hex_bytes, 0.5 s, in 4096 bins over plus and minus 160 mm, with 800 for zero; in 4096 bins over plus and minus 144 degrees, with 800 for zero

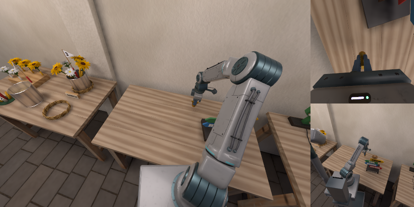R 285 655 589, 0 100 2, -31 2 -95, 8. Base. Camera 804, 0 75 66, 100 0 0

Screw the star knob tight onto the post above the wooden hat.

B139AE3A07FD800763FF9800800800
